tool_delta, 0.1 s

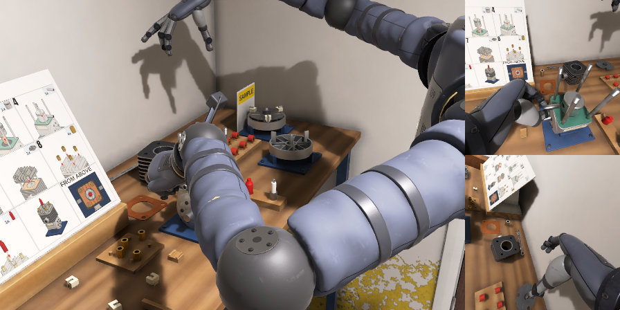R -114 287 1237, 0 100 0, -96 0 -28, 85, tips 11 -10 123, 21 90 125, 3 90 125, -18 145 97, -38 124 85. L -96 457 851, 22 81 55, 93 0 -37, 0, tips 16 -36 124, 17 -57 125, 6 -45 63, -10 -43 55, -22 -42 50. Base. Camera 1380, -1 42 91, 100 1 0

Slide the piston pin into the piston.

R500500500500500500499t500501500i500501500m500500500r500500500l499502497 L506501505500500499500t505472488i504527486m500500500r500501501l501500500
